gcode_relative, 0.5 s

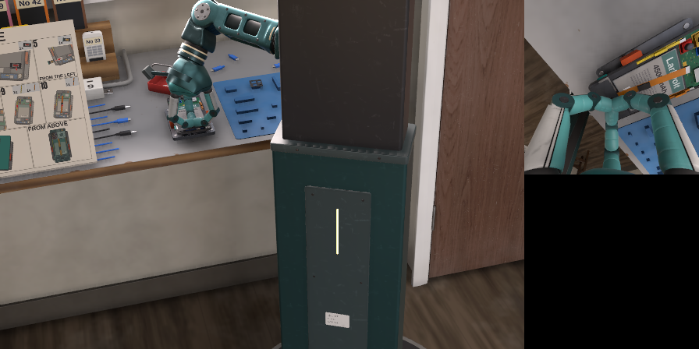R 138 380 27, 0 1 -100, 86 -51 -1, 0, tips 0 -6 135, 6 3 136, -6 3 136. Base. Camera -1395 -237 979, 80 24 -55, 26 -96 -5

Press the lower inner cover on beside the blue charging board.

G91 G1 X0.1 Y-0.1 Z8.6 A0.0 B0.0 C0.0 S20.2
